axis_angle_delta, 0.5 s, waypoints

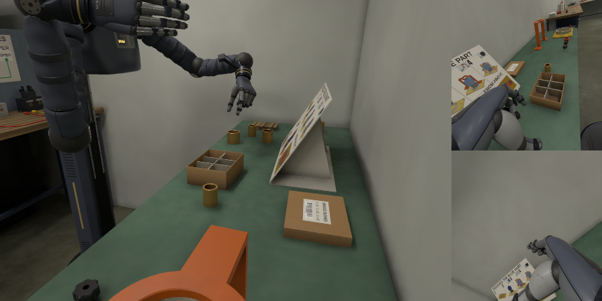R 393 -327 462, 54 84 -10, 84 -54 -5, 96, tips 15 -12 123, 21 106 124, 4 106 125, -13 107 122, -28 104 102. L 478 94 175, -32 -24 -92, -52 85 -5, 46, tips 15 -5 125, 15 -88 125, 6 -44 74, -10 -40 66, -21 -39 60. Base. Camera 620 -928 385, -16 93 -34, 99 17 -1

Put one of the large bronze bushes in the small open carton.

right position: 0.0 0.0 0.0
left position: -0.6 14.8 -6.6; rotation: -0.25 0.29 0.92 34.2; gripper: 4.6; thumb: 0.0 0.0 0.0; index: 0.0 0.0 0.0; middle: 0.0 0.0 -0.1; ring: 0.0 0.1 0.0; little: 0.0 0.0 -0.1
